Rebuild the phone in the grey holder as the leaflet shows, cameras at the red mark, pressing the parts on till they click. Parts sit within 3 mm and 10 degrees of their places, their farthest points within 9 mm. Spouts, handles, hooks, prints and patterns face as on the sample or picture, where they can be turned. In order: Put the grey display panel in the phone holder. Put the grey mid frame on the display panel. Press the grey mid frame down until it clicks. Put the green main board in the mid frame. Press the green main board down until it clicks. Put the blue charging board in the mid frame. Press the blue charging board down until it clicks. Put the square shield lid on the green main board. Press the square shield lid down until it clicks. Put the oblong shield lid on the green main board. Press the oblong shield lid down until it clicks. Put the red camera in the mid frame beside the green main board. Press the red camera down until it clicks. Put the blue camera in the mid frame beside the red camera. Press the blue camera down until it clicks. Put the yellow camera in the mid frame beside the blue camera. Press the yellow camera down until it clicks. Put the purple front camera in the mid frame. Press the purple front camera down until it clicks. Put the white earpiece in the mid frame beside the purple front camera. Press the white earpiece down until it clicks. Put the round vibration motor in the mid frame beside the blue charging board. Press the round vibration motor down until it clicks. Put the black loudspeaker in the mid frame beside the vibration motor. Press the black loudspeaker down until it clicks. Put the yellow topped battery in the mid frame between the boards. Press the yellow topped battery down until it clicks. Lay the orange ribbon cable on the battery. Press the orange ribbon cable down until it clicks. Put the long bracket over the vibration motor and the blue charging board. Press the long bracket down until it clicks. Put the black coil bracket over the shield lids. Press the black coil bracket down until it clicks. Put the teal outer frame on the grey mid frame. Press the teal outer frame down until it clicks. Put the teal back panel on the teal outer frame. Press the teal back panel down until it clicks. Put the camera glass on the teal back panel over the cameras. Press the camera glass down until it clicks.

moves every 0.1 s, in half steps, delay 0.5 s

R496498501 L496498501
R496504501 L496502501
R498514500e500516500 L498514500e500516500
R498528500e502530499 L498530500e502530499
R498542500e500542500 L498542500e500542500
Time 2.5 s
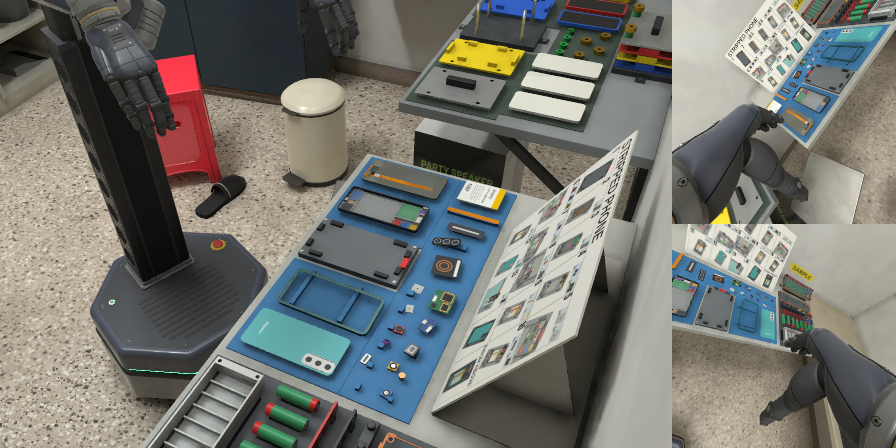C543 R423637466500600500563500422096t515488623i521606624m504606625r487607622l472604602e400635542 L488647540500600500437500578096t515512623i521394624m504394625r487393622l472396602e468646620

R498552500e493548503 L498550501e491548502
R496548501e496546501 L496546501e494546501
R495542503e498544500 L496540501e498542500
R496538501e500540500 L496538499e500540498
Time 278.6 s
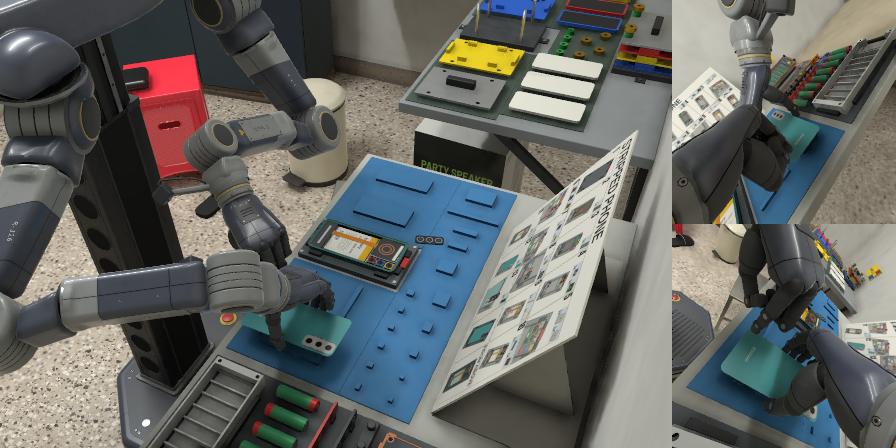C543 R479697409505600499545499589072t515503624i521589625m504590625r487590622l472586609e391652371 L466692425515595473450531581000t521456581i517452625m506456574r490460566l478461560e482687519

R547500591500500500500e589500517 L554502595508508508500e540442618
R548500595e591498523 L555502599508508508500e521434628
R545498591e587498531 L552500601509508506500e505422628
R538502577e573500531 L551498598509508506500e492410623
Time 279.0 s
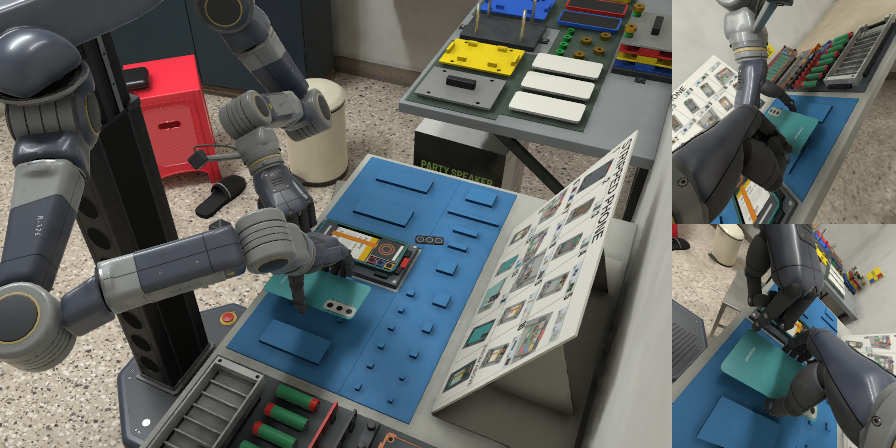C543 R487696425505600499545499589072t515503624i521589625m504590625r487590622l472586609e404651370 L475692442511597476454526585000t521456581i517452625m506456574r490460566l478461560e478690539

R529508560e557502530 L550498594508508508500e483402615
R517514535 L548498591506508508500e472394600
R506518512500498500500 L547500587506508508500
R500514502 L540502575507508506500
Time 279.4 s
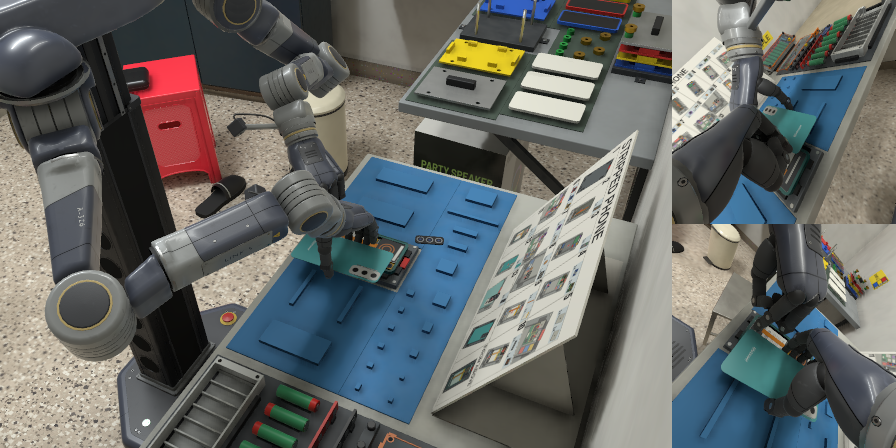C543 R497696445504600499545499589072t515503624i521589625m504590625r487590622l472586609e422650373 L486692462504598481458519589000t521456581i517452625m506456574r490460566l478461560e486677564

L531506559507506506500
L518516535507506506500
L507520514505506505500
L498514501
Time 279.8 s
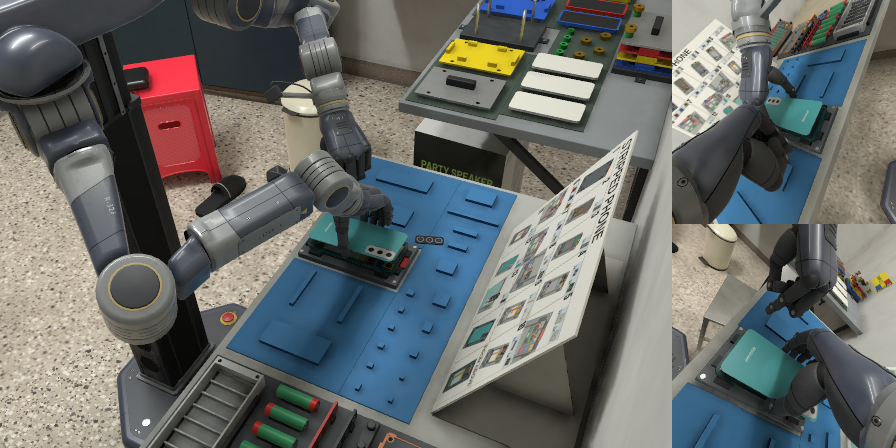C543 R503699456504600499545499589072t515503624i521589625m504590625r487590622l472586609e435651379 L497692483499599487464512592000t521456581i517452625m506456574r490460566l478461560e482656589

R496498499
L496500499
hold
hold
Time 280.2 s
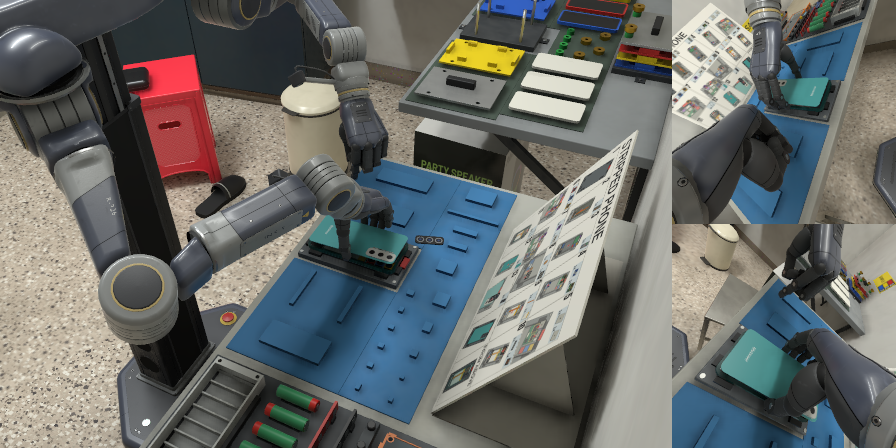C543 R503700456504600499544499590072t515503624i521589625m504590625r487590622l472586609e435652380 L503695494494599491468506594000t521456581i517452625m506456574r490460566l478461560e477642598

hold
R499500498 L497500497
L497500495
hold
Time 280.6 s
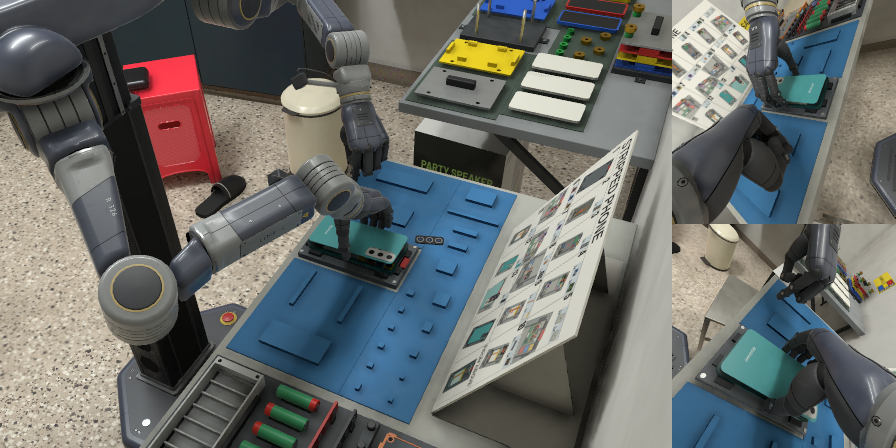C543 R503700456504600499544499590072t515503624i521589625m504590625r487590622l472586609e435652380 L503696494493599492469505595000t521456581i517452625m506456574r490460566l478461560e478642598

hold
hold
R498500500501500502500
R498500500503500505500
R498504500503500505500
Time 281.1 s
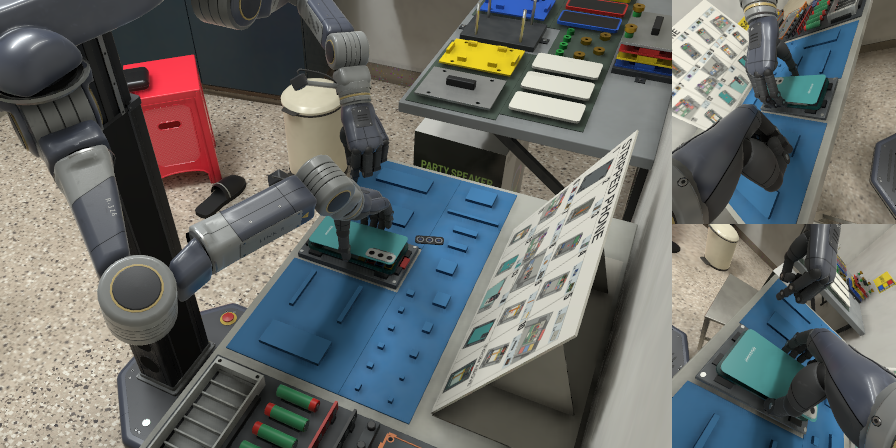C543 R503700456504600499544499590072t515503624i521589625m504590625r487590622l472586609e435652380 L503696493493599492469505595000t521456581i517452625m506456574r490460566l478461560e478643597

R498506500
R498504500501502502500
R498500500
R498498500500500500500
hold
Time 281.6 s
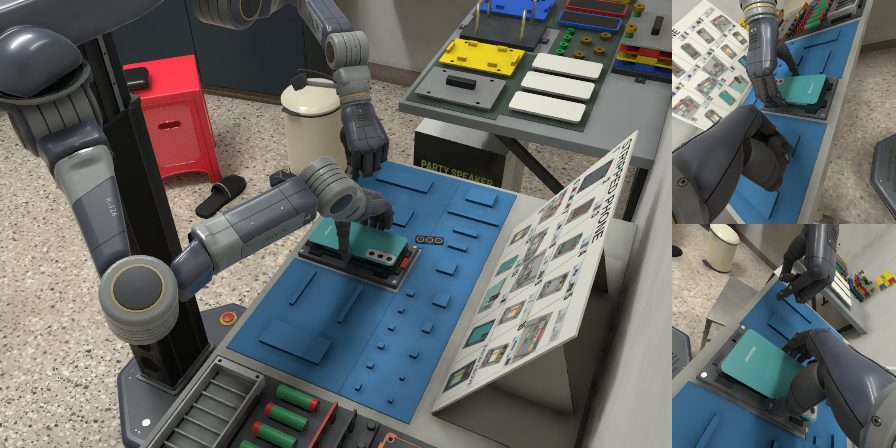C543 R503700455501600500544499590072t515503624i521589625m504590625r487590622l472586609e435652380 L503696493493599492469505595000t521456581i517452625m506456574r490460566l478461560e478643597

Rt500501500
Ri500499500
Rt500499500i500501500m500501500r500501500l500501500
Rt500498500i500503500m500503500r500503500l500503500
Rt500496500i500504500m500504500r500504500l500504500
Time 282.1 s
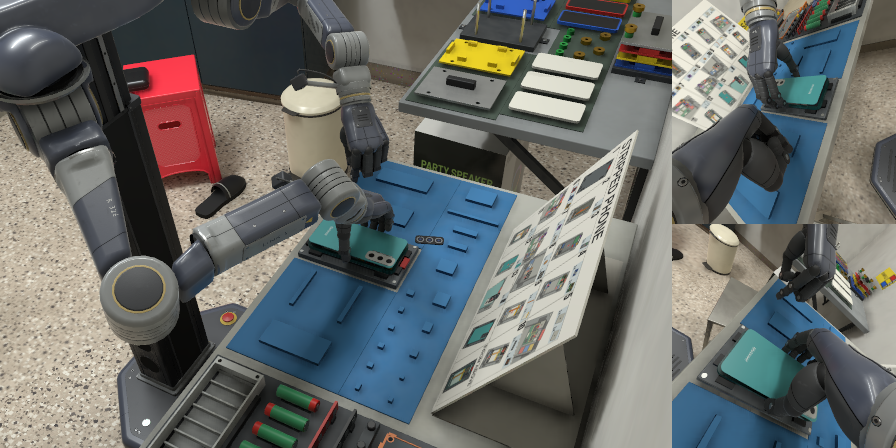C543 R503701455500600501544499590072t515503624i521589625m504590625r487590622l472586609e435653380 L503696493493599492469505595000t521456581i517452625m506456574r490460566l478461560e478643597

Rt500495500i500505500m500505500r500505500l500504499
Rt500495500i500506500m500505500r500505500l500508497
Rr500504500
Rt500499500i500502500l500507497
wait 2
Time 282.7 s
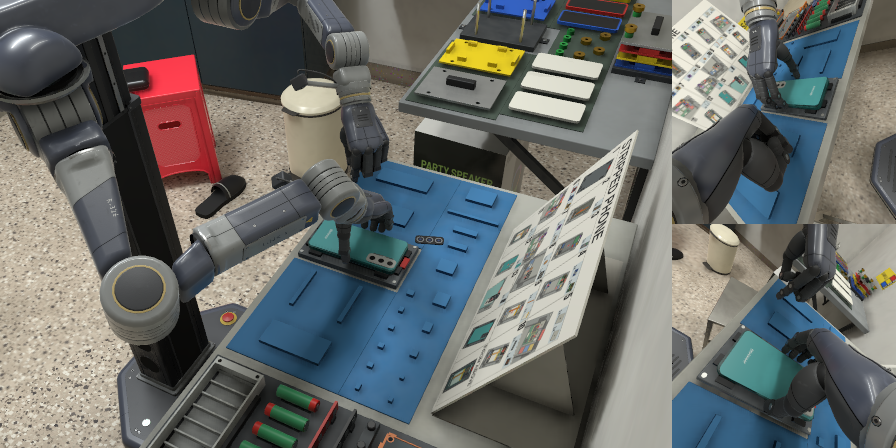C543 R503701455500600501544499590077t515500624i521592625m504592625r487592622l472590609e435652380 L503696493493599492469505595000t521456581i517452625m506456574r490460566l478461560e478643597

hold
hold
R498488500
R498478500
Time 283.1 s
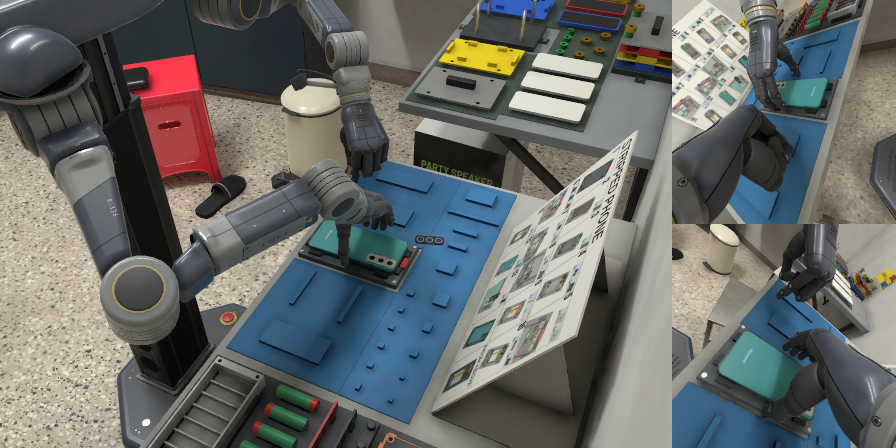C543 R503701455500600501544499590087t515495624i521598625m504597625r487597622l472597606e435652380 L503696493493599492469505595000t521456581i517452625m506456574r490460566l478461560e478643597

R498474501
R496476501
R496484499
R498494500
hold
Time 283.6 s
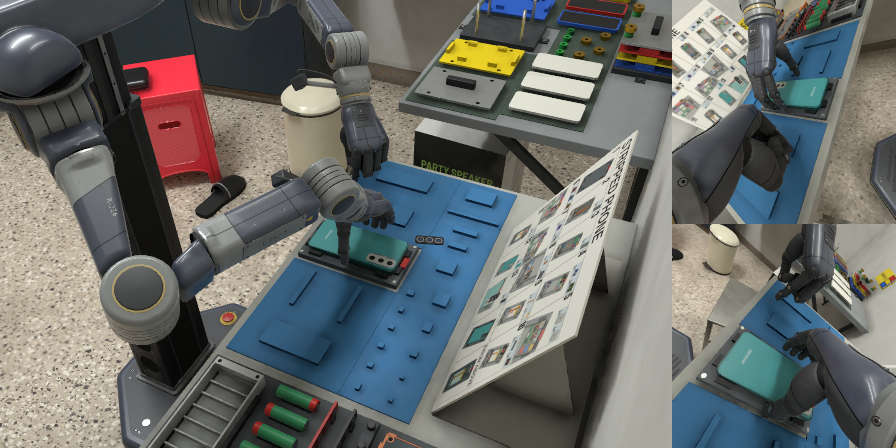C543 R503699455500600501544499590087t515496624i521598625m504597625r487598622l472598606e435652380 L503696493493599492469505595000t521456581i517452625m506456574r490460566l478461560e478643597

hold
hold
Ri499501500m500494499r500499500
Rt500497500i497504500m500473492r500482498l501492503
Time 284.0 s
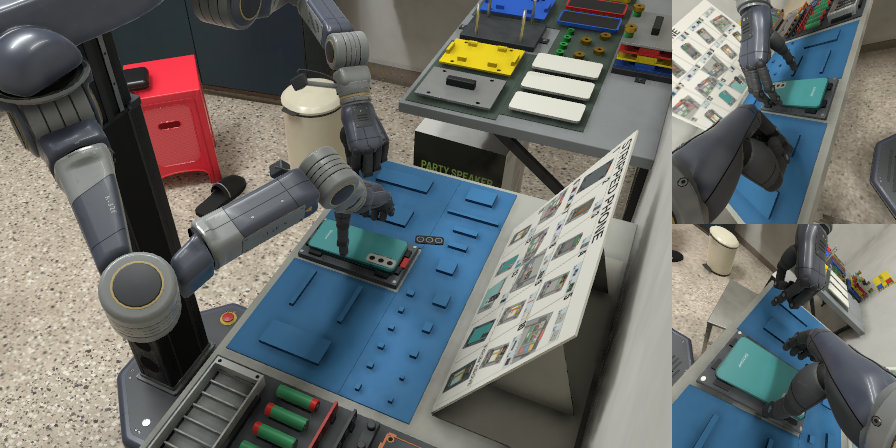C543 R503695455500600501544499590087t515496624i521598625m504597625r487598622l472598606e436650380 L503696493493599492469505595000t521456581i517452625m506456574r490460566l478461560e478643597

Rt500494500i495506500m501453471r501453481l503466502
Rt500493499i495506499m502456455r503446456l507444482
Rr502465450l506452457
Rm501493478r502489464l504477456
R498498500m501498493l500497471
Rm501500495l500502490
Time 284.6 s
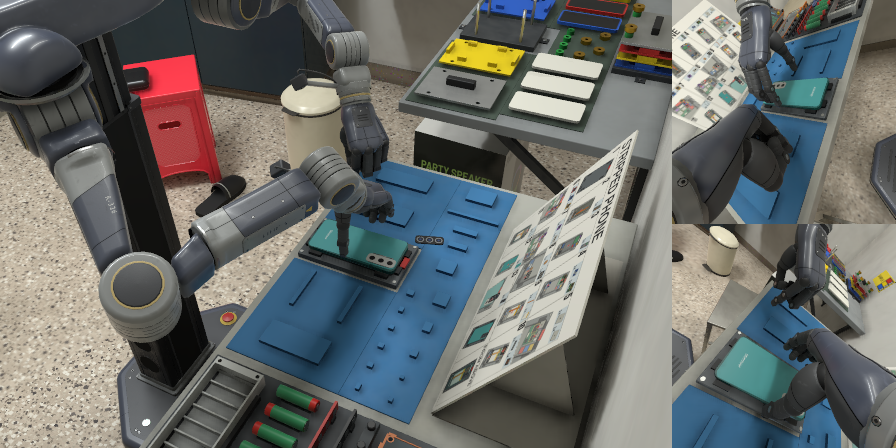C543 R503696456500600501544499590081t515494624i520601625m504579621r487586621l473593608e436650380 L503696493493599492469505595000t521456581i517452625m506456574r490460566l478461560e478643597

R500498500t500509501i500496501l500501495
R510500502500498500500t500515501i499489502r500500499 L498500491
R524500504500494500500t500516498i500489501 L499500479
R544500506500490498500t500513492i500487496e538490521 L501500461
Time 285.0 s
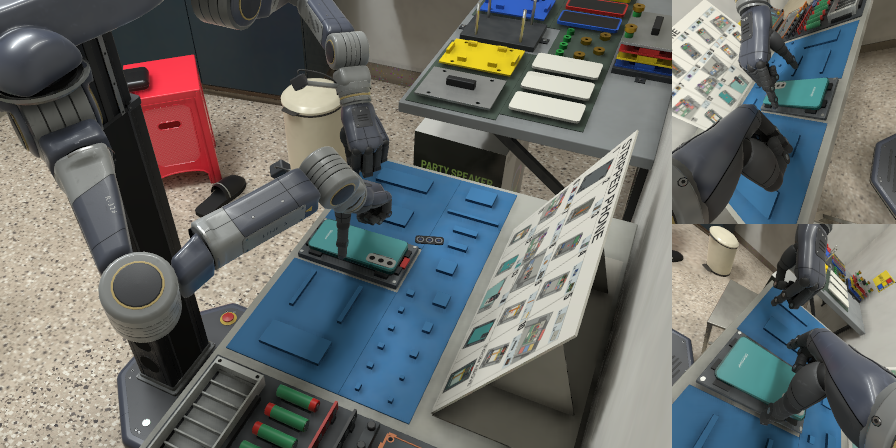C543 R503696456500600501544499590071t515488623i515606624m506544577r490541569l479538567e436650380 L503696493493599492469505595000t521456581i517452625m506456574r490460566l478461560e478643597

R564500509500486498500t501513483i500489491 L503502445
R586500512502482500500t501510486i501486483 L500502428
R597500514502480500500t501511490i501489486 L501502418
R597502514500480498500t501511496i501490491 L501502418
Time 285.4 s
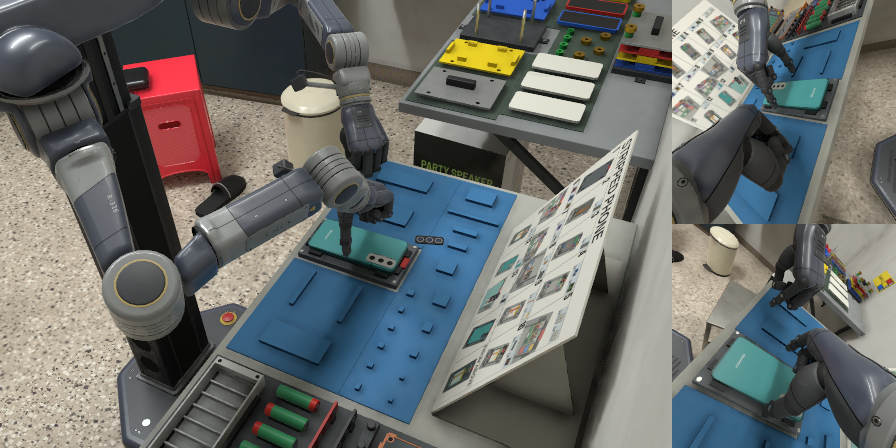C543 R505696456500600501543499590057t515499624i515598625m507544574r490540566l479539560e437650380 L503696492493599492468505595000t521456581i517452625m506456574r490460566l478461560e479643597

R589504513500480498500t501507498i501490498 L502502422
R568520510500484498500t500505499 L500502428e547514429
R537544507500486498500t500505500 L500500436
R516552502500490498500t500500501i500499500 L499500451
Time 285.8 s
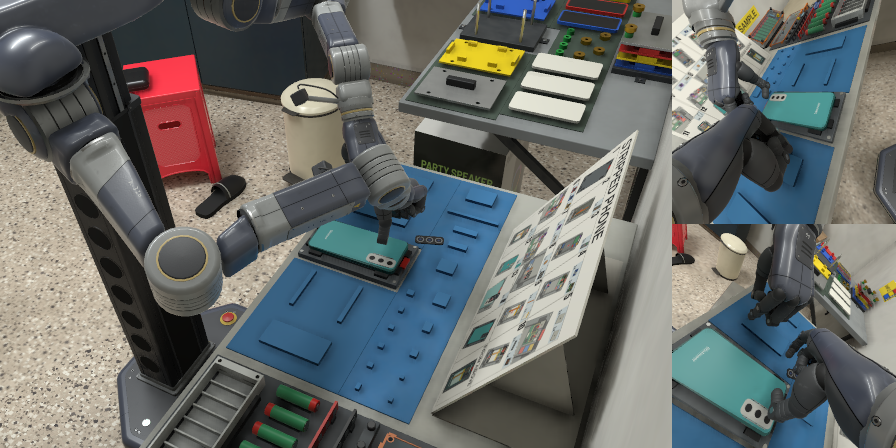C543 R521696458499600502532498595031t516515609i516580612m507544574r490540566l479539559e448648388 L504697479493599492469505595000t521456581i517452625m506456574r490460566l478461560e490649588

R504540499500494498500t500499500i501496499m500499499r500500499l500500499 L498500465
R499522498t500499500i500498500m500499500r500499500l501500500 L496500481
R497508497i500499500r500500501
Rt500504499i500497499m500500499r500500499l500500499 L498498500
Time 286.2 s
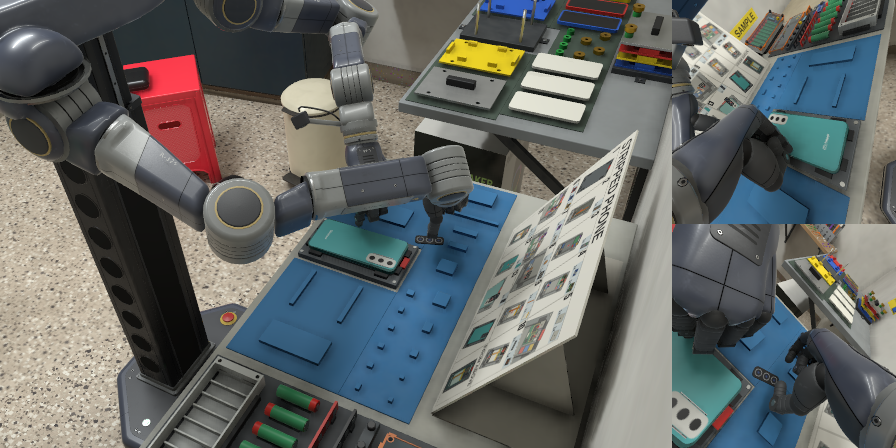C543 R538699461499600503519498598017t517524606i517569608m507544574r490540566l479539559e463644407 L505698463493599493469505595000t521456581i517452625m506456574r490460566l478461560e503654571

Rt500503500i500499500m500500501r500501500l500500501
Rt500503499i500497499m499500500l500499500
Rt500499500i500501500m500500501r500500501l500500501
Rt501500500i500501500
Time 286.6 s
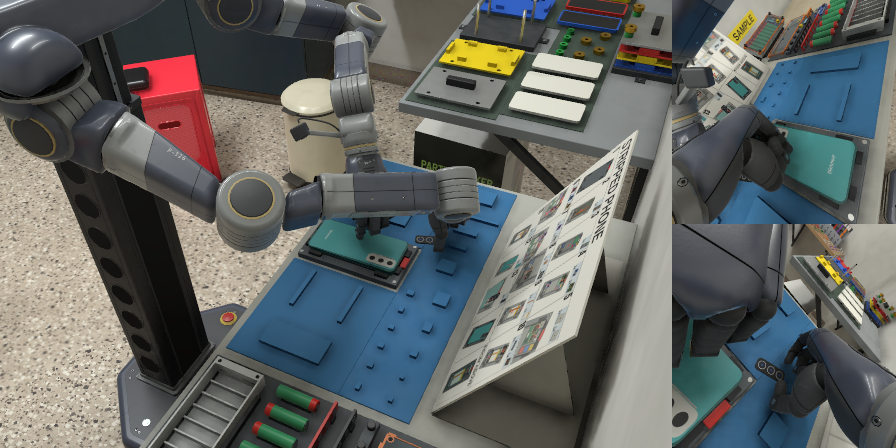C543 R540707461500600503515497599014t517525606i517566607m507543574r490540566l479539559e466647414 L505698456493599492469505595000t521456581i517452625m506456574r490460566l478461560e507655563

R496496499i500502501
hold
R496498499
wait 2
R496502499 L494508501
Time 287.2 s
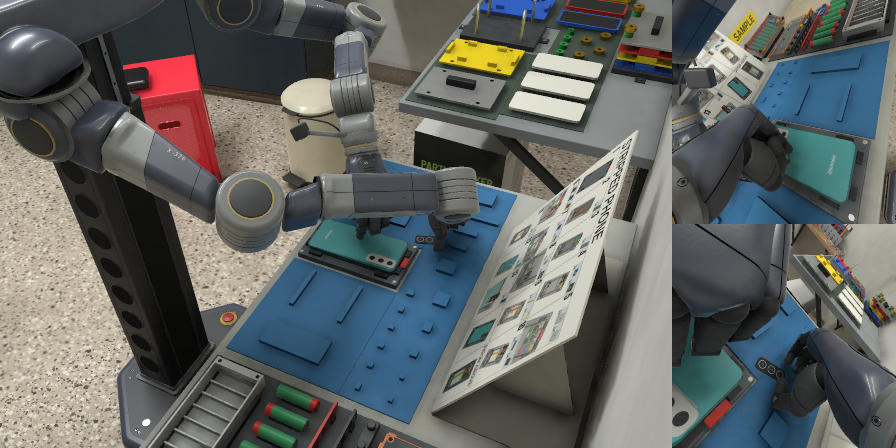C543 R540707461500600503515497599011t517528606i518565607m507543574r490540566l479539560e466647414 L505698456493599492468505595000t521456581i517452625m506456574r490460566l478461560e506656563

R496506499 L491516502
R496512501 L491520504
R496514501 L493522503
R496512499 L495524503
R496508499 L494532507
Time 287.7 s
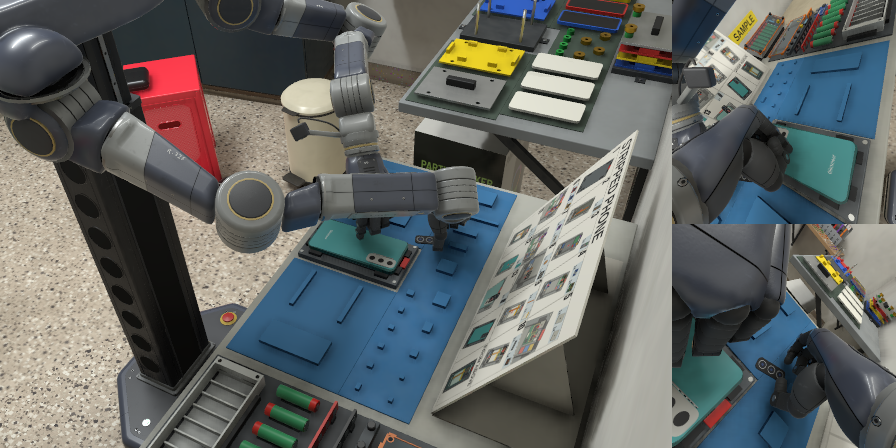C543 R540707461500600503515497599011t518528606i518566608m507543574r490540566l479539560e466647414 L505698456493599492469505595000t521456581i517452625m506456574r490460566l478461560e506656563

L494532507
hold
R500500498 L494532507
Li500497501
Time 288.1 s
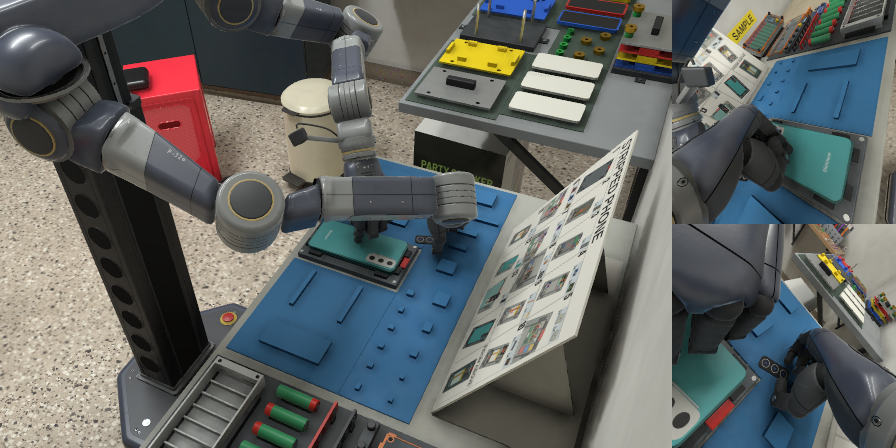C543 R539709461500600503515497599011t518528606i518566608m507543574r490540566l479539560e466648415 L504701456494599491468507595000t521456581i517454624m506456574r490460566l478461560e505658564

Rt499500500
hold
Li499496501
Ri499500500
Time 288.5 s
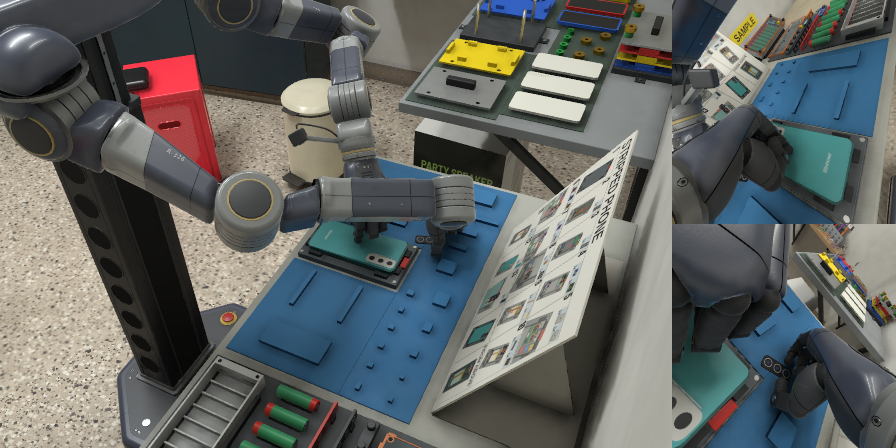C543 R539710461500600503515497599011t518528606i518566608m507543574r490540566l479539560e466648415 L504701456494599489468508594000t521456581i518454624m506456574r490460566l478461560e504658565

hold
R500500500 Li499494502
Li499493502
hold
Li499493502
Li498491503
L494536507i499496501
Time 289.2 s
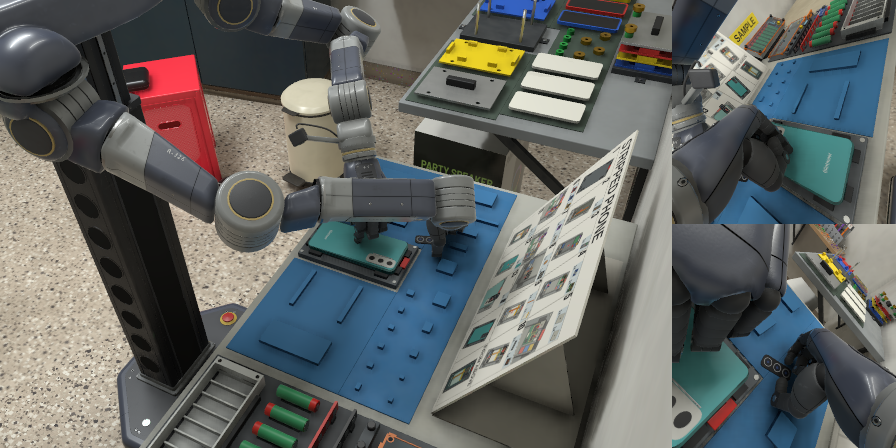C543 R539710461500600503515497599011t517528606i517566608m507543574r490540566l479539560e466648416 L504701456494599489468508594000t521456581i517454624m506456574r490460566l478461560e504658565

L494542509i498492502
L494544509i499498501
Li500499501
hold
Li500501500
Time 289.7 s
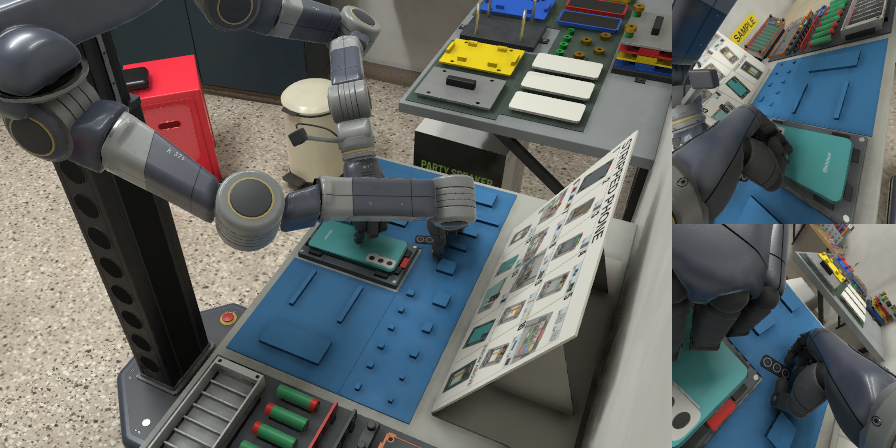C543 R539710461500600503515497599011t517528606i517566608m507543574r490540566l479539560e466648416 L504701456494599489468508594000t521456581i517453624m506456574r490460566l478461560e504658565

Li499498501
Li500499500
Li500501500
Li500501500
L493546513
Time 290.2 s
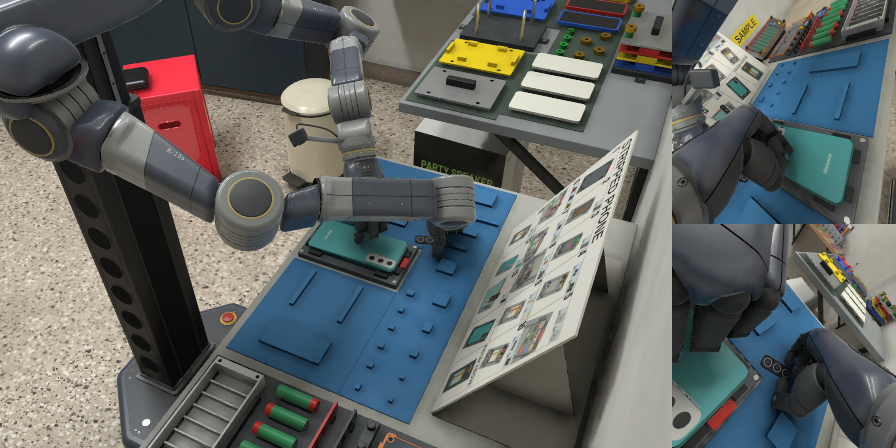C543 R539710461500600503515497599011t517528606i517566608m507543574r490540566l479539560e466648416 L504701456494599488468509594000t521456581i518454623m506456574r490460566l478461560e503659565

Ri500499500 Li501504498
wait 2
L491546512
hold
Ri500501500 L491546514i500504498
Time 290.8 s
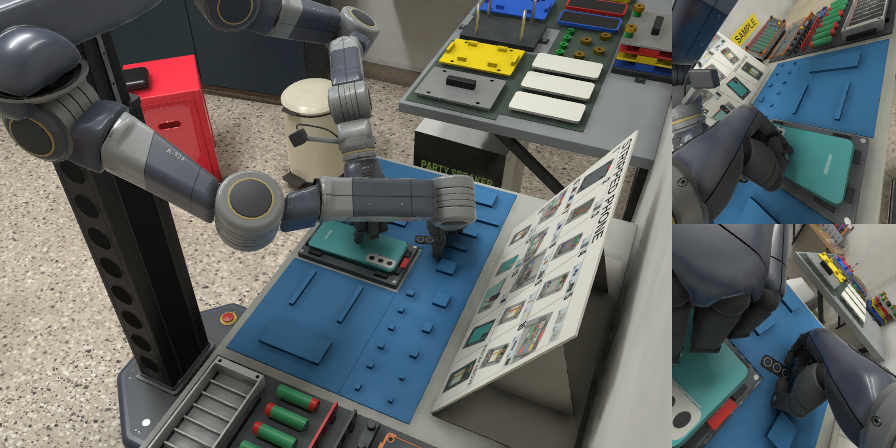C543 R539710461500600503515497599011t517528606i517566608m507543574r490540566l479539560e466648416 L504701456494599488468510594000t521456581i518455623m506456574r490460566l478461560e503659565

Li501505498
L491542514510502500500i501505498
L491534514
L493520513i501507497
L496502507i501509496e514486493
L500490502
Rt500500501 L503478495i500503499
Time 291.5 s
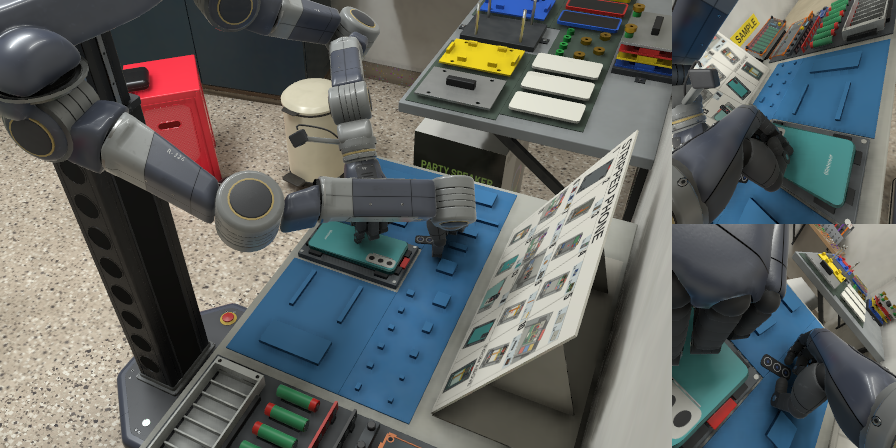C543 R539710461500600503515497599011t517528606i517566608m507543574r490540566l479539560e466648416 L504701456494599488468510594000t521456581i518456623m506456574r490460566l478461560e503659565

Ri500499500 L501480494i499494503
Li499494503
Li499494502
Li500498501
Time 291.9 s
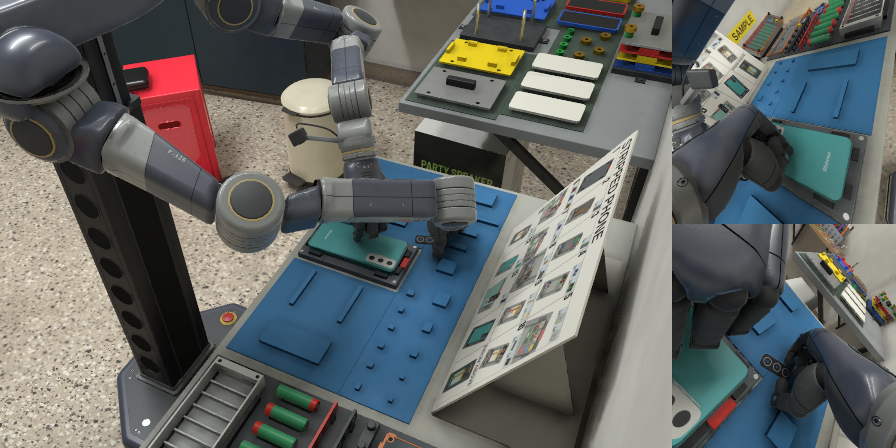C543 R539711461500600503515497599011t517528606i518566608m507543574r490540566l479539560e466648416 L504701457493599492469506595000t521456581i518459622m506456574r490460566l478461560e505657564

hold
Ri500501500 Li500498501
hold
L498502500
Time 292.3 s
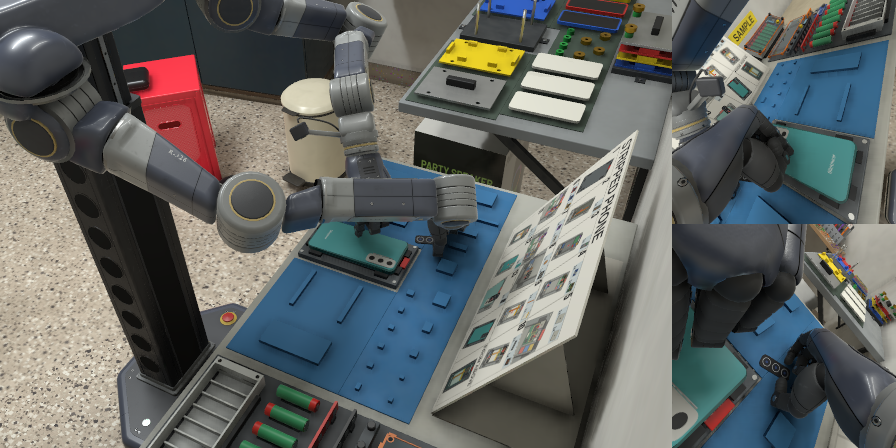C543 R540710461500600503515497599011t517528607i518565608m507543574r490540566l479539560e466648416 L505697456494599492469505595000t521456580i518456623m506456574r490460566l478461560e507655563

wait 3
R496494499e501492496
R496486499t501499500
R498480500500500498500
R498482500
R496488499t499500500
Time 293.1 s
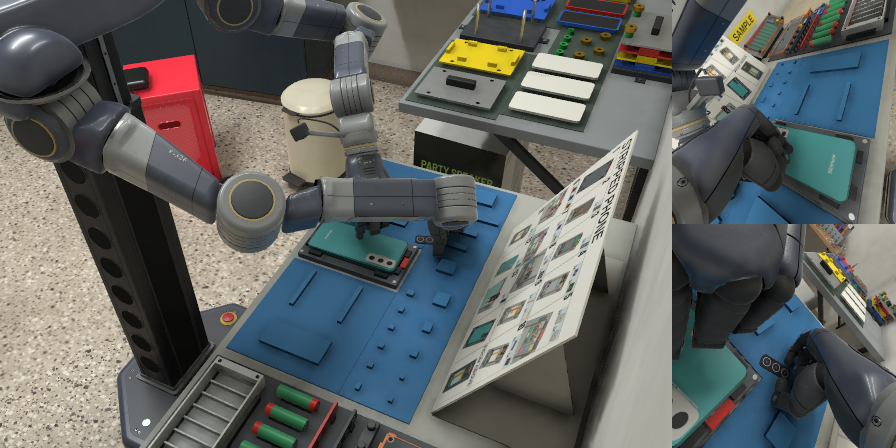C543 R540710461500600503515497599011t517529607i518566608m507543574r490540566l479539560e466648416 L505698456494599492469505595000t521456581i518453624m506456574r490460566l478461560e507655563

hold
hold
hold
hold
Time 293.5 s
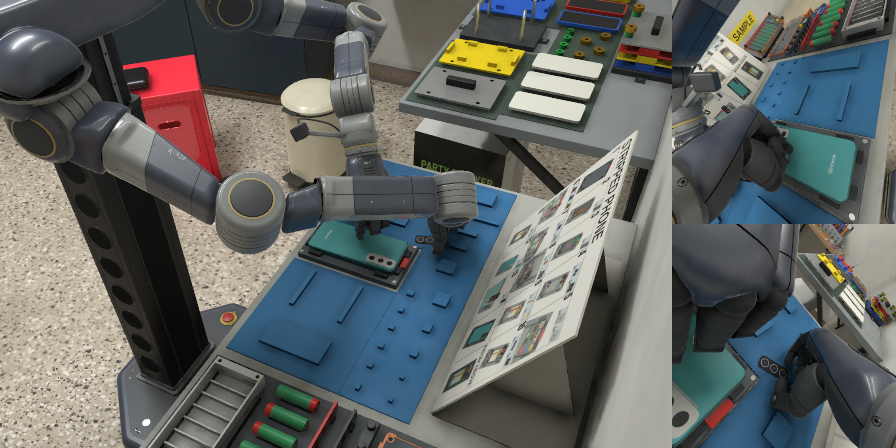C543 R540708461500600503515497599012t518528607i518566608m507543574r490540566l479539560e466647414 L505698456494599492469505595000t521456581i518453624m506456574r490460566l478461560e507655563

hold
hold
R496498501
hold
R496500499
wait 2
R496502499 L493508503
R496506499 L491516504
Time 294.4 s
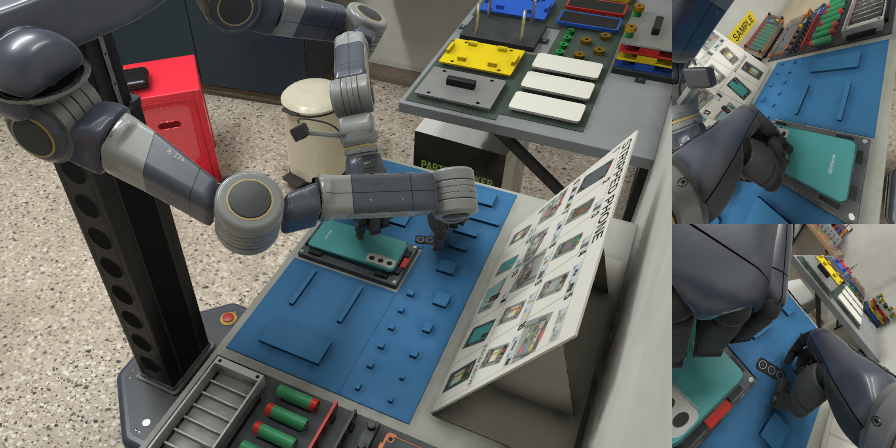C543 R539707461501600503515497599012t517528607i518566608m507543574r490540566l479539560e466646413 L505698456494599492469505595000t521456581i518453624m506456574r490460566l478461560e507655563

R496510499 L493520503
R498512500 L495522503
R498512500 L495524505
R498510500 L494532507i499498501
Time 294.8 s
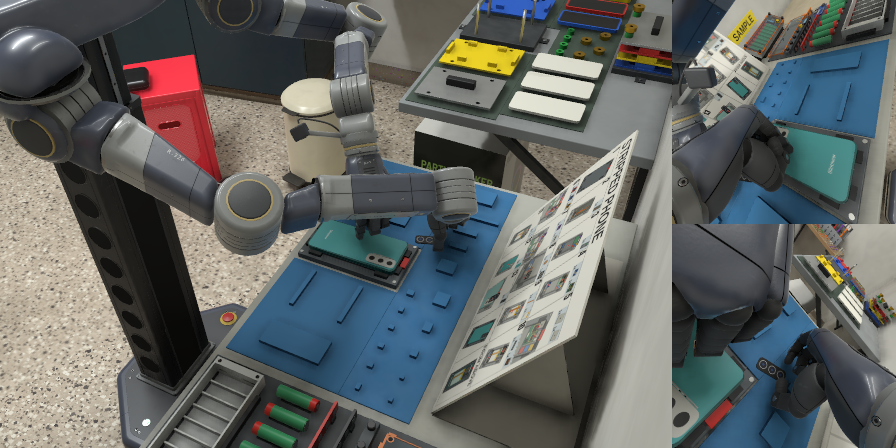C543 R539707461501600503515497599012t517528607i518566608m507543574r490540566l479539560e465647413 L505698456494599492469505595000t521456581i518453624m506456574r490460566l478461560e507655563

hold
R498502500 Li499497501
Li499496501
Rt501500500
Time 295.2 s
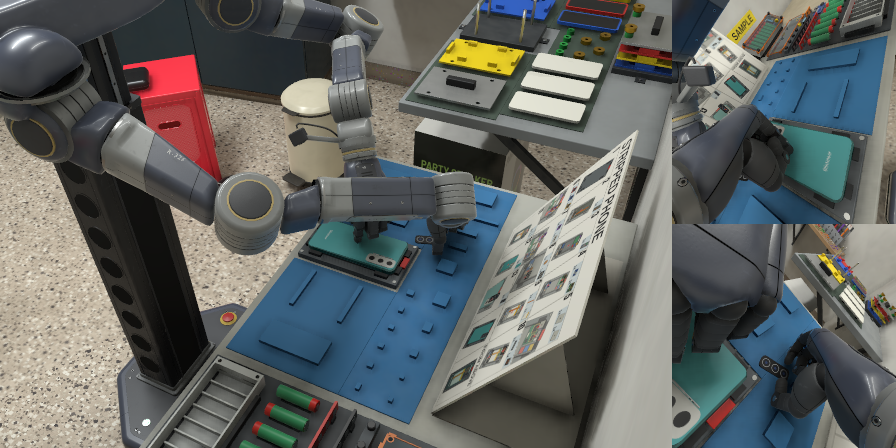C543 R539709461501600503515497599012t517528607i518566608m507543574r490540566l479539560e465647414 L504701457494599491469507595000t521456580i518454624m506456574r490460566l478461560e505657564

L496532507
Li499495502
Li499494502
Rt501500500 L496538507
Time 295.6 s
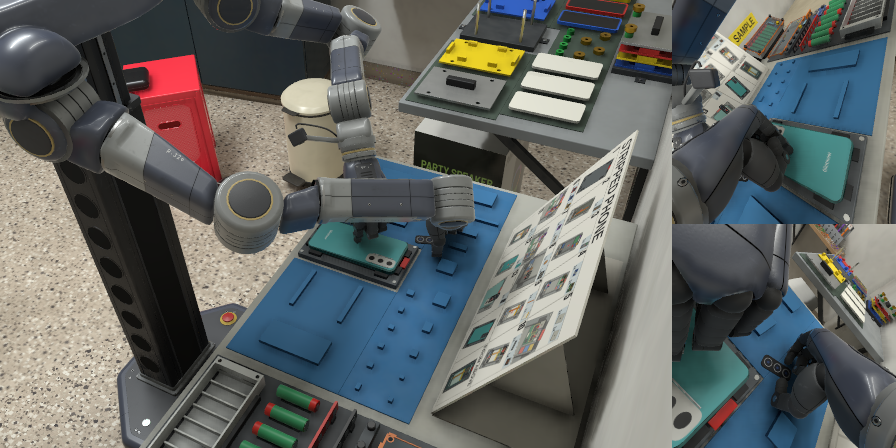C543 R539710461501600503515497599011t517528606i518566608m507543574r490540566l479539560e466648415 L504701456494599489469508595000t521456581i518455624m506456574r490460566l478461560e504658565

L496542509
L496544509
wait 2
Rt501500501 Li498493502
L496546509
